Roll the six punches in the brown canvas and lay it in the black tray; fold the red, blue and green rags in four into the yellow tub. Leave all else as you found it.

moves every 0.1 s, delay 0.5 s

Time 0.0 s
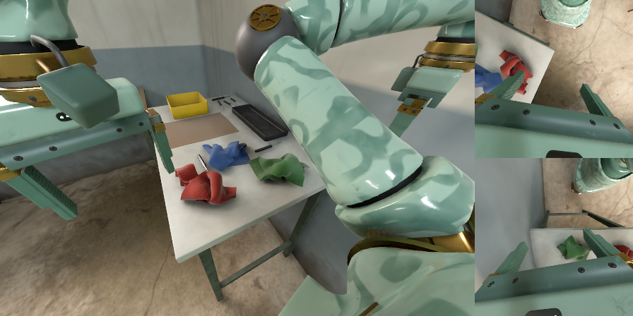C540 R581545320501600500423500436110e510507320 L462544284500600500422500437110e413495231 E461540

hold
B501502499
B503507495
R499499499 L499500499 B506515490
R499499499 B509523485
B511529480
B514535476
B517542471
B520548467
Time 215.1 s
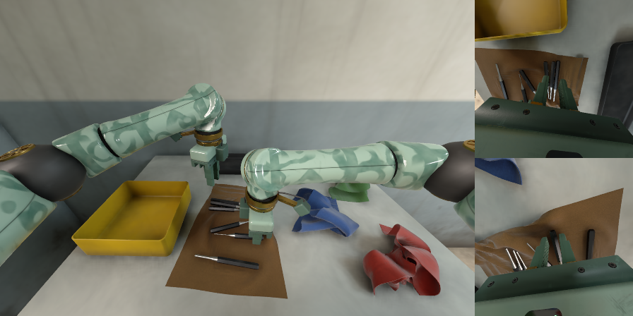C532 R512599310499600500492500400022e583536295 L482577339500600500535500594021e425538298 E500532

R494497500500517500500 L492498501500499500500
R494498500500518500500 L492498501
R494498500500518500500 L493498501500499500500
R494497500500518500500 L493497501
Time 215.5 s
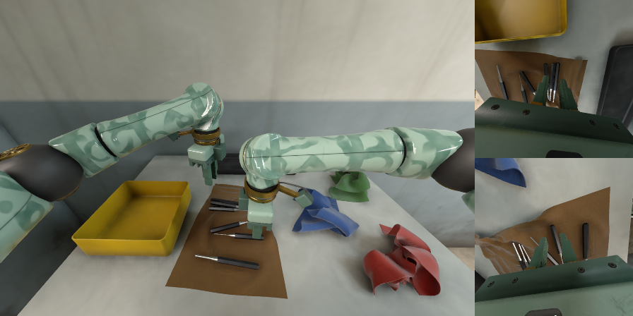C532 R511592310500600500486500401025e582530295 L481576339500600500534500594021e424538298 E500532

R494497500500517500500 L492497501500499500500
R494498500500517500500 L492498500500498500500
R493498500500518500500 L492498501
R494498500500517500500 L493498501500499500500
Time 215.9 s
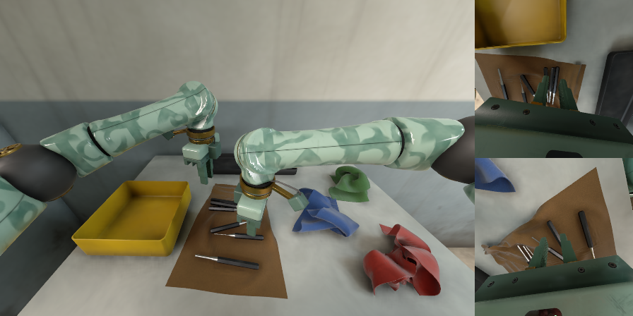C532 R509590310500600500462501408025e580526295 L477576340500600500533500595021e421538297 E500532

R494497500500517501500 L493498501
R494497499500517500500 L493498500500499500500
R494498499500518500500 L492497501
R494498500500518500503 L492497501500499500500
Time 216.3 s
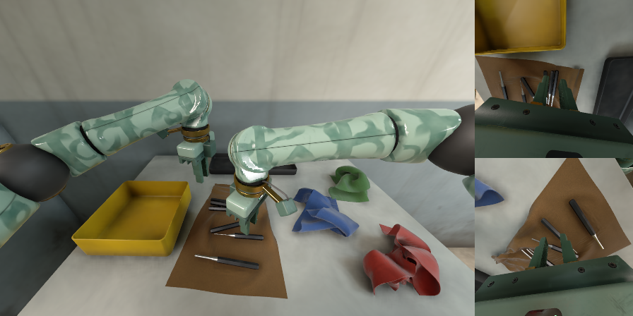C532 R506589310501600500439501421025e576522294 L474575341500600500530500595021e419537297 E500532

R495498500500517500500 L493498501
R494497500500517500500 L493498501500498501500
R494497500501517500500 L493498501
R494498500501518500500 L492497501500499500500
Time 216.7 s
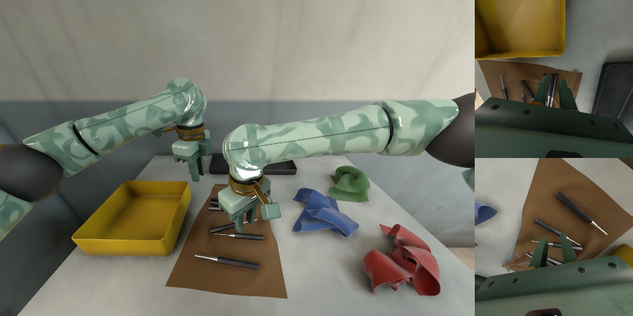C532 R504589310501600500420501440025e573519294 L471574341501600500529500596021e417537296 E500532

R494498500500518500500 L492498500500499500500
R493498500500518500500 L493498500
R494498500500518500500 L493498501500499500500
R494498500500517500500 L493497501
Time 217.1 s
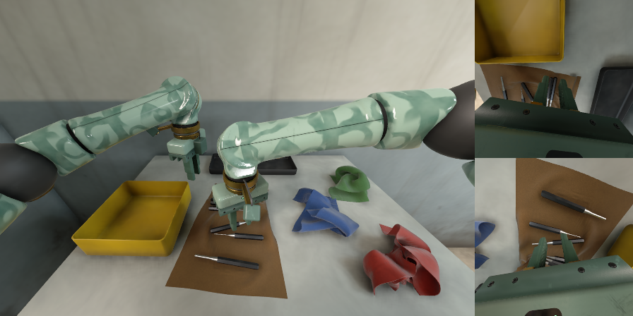C532 R501588311501600500407501463028e569515293 L468574342500600500527500596021e415537295 E500532

R495499501500517501500 L492497501500499500500
R495500501501517501500 L492498501500499500500
R495501501501518500500 L493498500500498500500
R495501502500518500500 L493498500
